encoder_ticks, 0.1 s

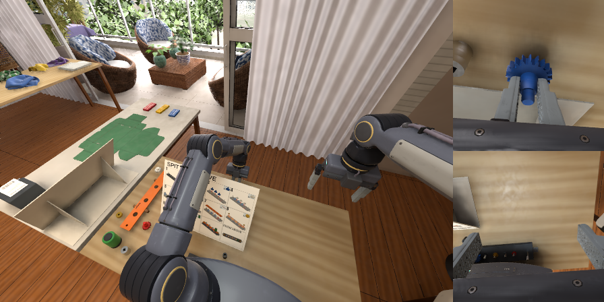R joints -14 13 5 97 -21 78 25, 412 -170 1159, 0 0 -100, 0 -100 0, 110. L joints -1 74 -3 55 -14 76 15, 540 160 827, -41 -3 -91, 7 -100 0, 19. Torso joints 581. Base. Camera 50 28 1597, 66 25 -71, 35 -94 0
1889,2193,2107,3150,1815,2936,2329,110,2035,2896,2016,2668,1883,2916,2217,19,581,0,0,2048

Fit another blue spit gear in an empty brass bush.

1889,2193,2107,3150,1815,2936,2329,110,1999,2880,2023,2665,1894,2945,2245,0,581,0,0,2048
